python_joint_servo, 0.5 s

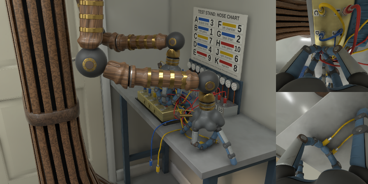R joints -1 -13 22 96 7 -80 -34, 415 -406 843, 7 2 -100, 98 20 7, 0, tips 0 -10 161, 136 0 166, 0 8 160, -133 0 167. L joints -30 6 -18 90 8 -101 -86, 387 -124 934, -14 0 -99, 71 70 -10, 8, tips 0 12 178, 14 -1 179, 0 -15 179, -13 0 179. Torso joints 678. Camera -202 -1204 1485, 35 86 -38, 92 -39 -3
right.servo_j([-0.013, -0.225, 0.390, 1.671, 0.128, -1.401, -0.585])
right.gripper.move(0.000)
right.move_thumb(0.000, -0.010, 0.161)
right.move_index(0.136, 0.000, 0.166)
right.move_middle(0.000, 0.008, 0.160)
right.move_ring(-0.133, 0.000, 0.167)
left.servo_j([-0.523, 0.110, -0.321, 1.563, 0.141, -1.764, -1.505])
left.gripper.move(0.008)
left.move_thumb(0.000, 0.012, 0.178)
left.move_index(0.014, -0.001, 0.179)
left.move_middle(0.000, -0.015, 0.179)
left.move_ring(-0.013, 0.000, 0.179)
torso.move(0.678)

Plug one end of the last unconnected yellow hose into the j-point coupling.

right.servo_j([-0.013, -0.235, 0.386, 1.704, 0.127, -1.422, -0.577])
right.move_thumb(0.000, 0.002, 0.152)
right.move_index(0.129, 0.000, 0.171)
right.move_middle(0.000, -0.009, 0.146)
right.move_ring(-0.117, 0.000, 0.176)
left.servo_j([-0.523, 0.107, -0.322, 1.572, 0.138, -1.768, -1.501])
left.gripper.move(0.000)
left.move_thumb(0.000, -0.014, 0.159)
left.move_index(-0.027, 0.000, 0.147)
left.move_middle(0.000, 0.025, 0.148)
left.move_ring(0.026, 0.000, 0.148)
